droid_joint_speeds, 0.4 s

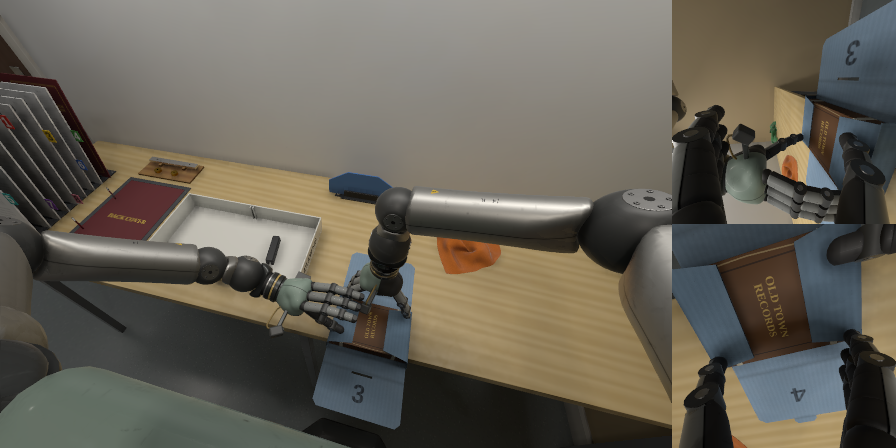R joints 84 9 -106 93 -73 -7 94, 459 4 48, -1 0 -100, 18 98 -1, 126, tips 0 -76 144, 23 74 147, 0 74 147, -23 74 147. L joints 58 62 -105 109 -7 38 39, 369 65 117, -10 -97 -20, 3 20 -98, 126, tips 0 75 145, 23 -74 147, 0 -74 146, -23 -74 147. Torso joints 775. Base. Camera 129 22 698, 63 16 -76, 25 -97 0

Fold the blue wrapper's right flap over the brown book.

[0.00, -0.01, 0.00, 0.00, -0.01, 0.00, 0.00, 0.00, 0.000, 0.001, 0.002, 0.000, 0.000, 0.000, 0.000, 0.000, 0.000, 0.000, 0.000, 0.000, 0.12, 0.37, -0.04, 0.40, -0.25, -0.21, -0.10, 0.00, 0.000, -0.002, 0.003, 0.000, 0.000, 0.000, 0.000, 0.000, 0.000, 0.000, 0.000, 0.000, 0.000, 0.000, 0.000, 0.000]
